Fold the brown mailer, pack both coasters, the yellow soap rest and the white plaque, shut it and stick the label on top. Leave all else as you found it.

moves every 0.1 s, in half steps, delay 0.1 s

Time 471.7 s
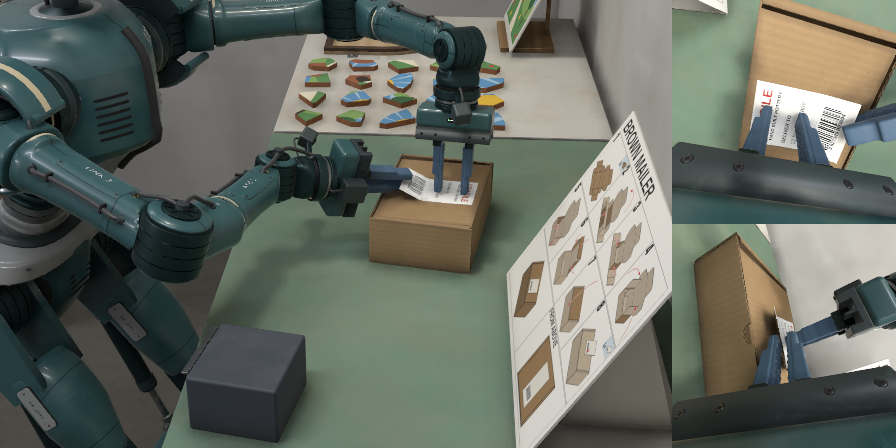C528 R526678623591522536525404494009e450652534 L545680622500599486403504524030e506630694

R440472439e455476438 L491480503502502504518
R442456426e443464427 L477482506501500506500
R450450424e438458431 L464496510
R465460442e447466447 L474518509501500503500
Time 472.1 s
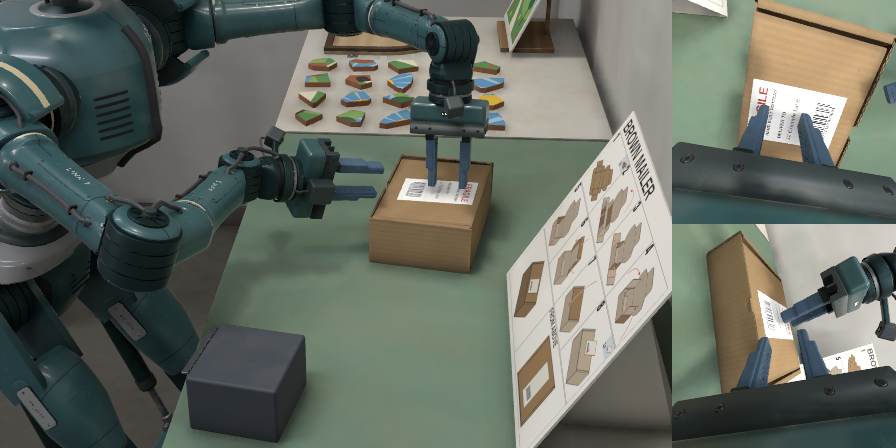C528 R514670610591522535525404493040e438645519 L541677622499599486403503525045e505629696

R479476464e464480468 L488528504503500507500
R491490482e483486486 L497522501
Re495496497
L500512500498500496500
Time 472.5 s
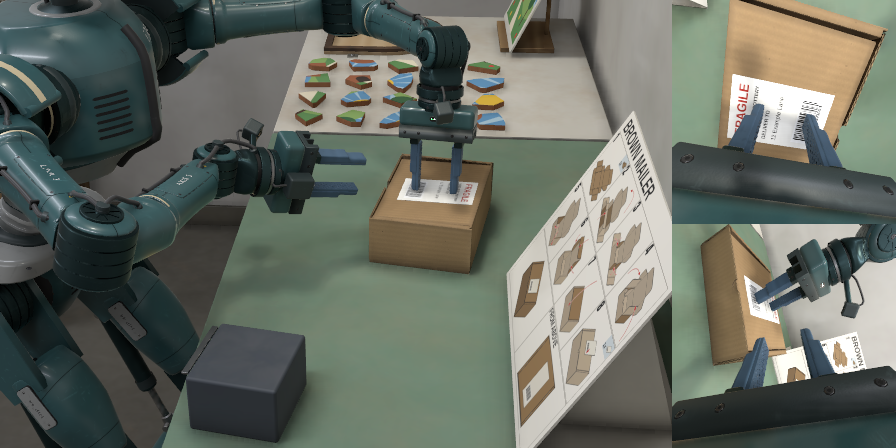C528 R509665603591522535526404493040e433642514 L539680623497599487403501524047e505630697

L499510502497500491500
L494494501
L489480502502500504483
L477480506501500506500
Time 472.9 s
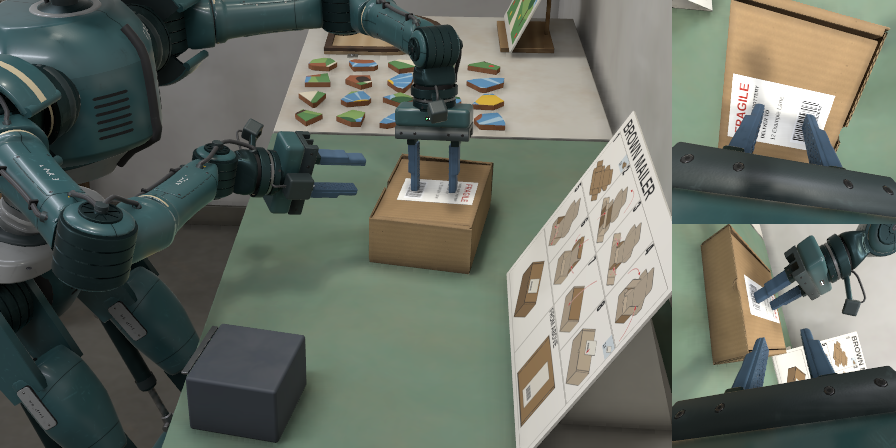C528 R509666603591522535526404493040e433642514 L538680623502599485403505524047e505630699

R500498500 L464496510
L472520510501500506500
L488532504502500508500
L498526499
